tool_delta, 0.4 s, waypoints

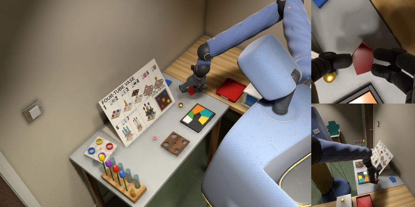R 136 1396 1331, -18 94 30, 96 11 24, 30, tips 0 -28 159, 15 24 160, -15 24 160. Base. Camera 1460, -4 75 66, 100 5 0

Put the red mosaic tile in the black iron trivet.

R408494466494489561485t500509496i500493497m500493497
